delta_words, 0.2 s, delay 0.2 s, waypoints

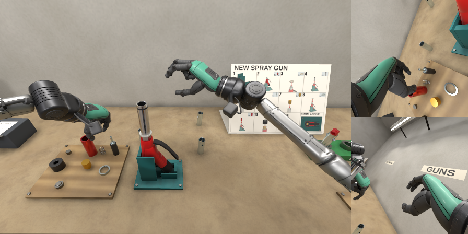R -3 197 446, -76 49 42, -43 -87 25, 45, tips 15 17 124, 23 77 125, 6 77 125, -10 40 66, -22 39 59. L -260 348 385, -30 95 12, -42 -2 -91, 20, tips 15 -22 124, 15 -71 125, 6 -43 74, -10 -41 66, -21 -39 60. Base. Head 0 22. Camera 1208, 0 59 81, 100 0 0

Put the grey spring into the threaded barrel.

R right 0 close 1t500500500i500499500m500500500r500500501l501500500 L left 11 down 33 away 5 tipaway 1 ccw 9 tipleft 1 open 1t500500500i500500500m500500499r500500500l500500500 B500500500
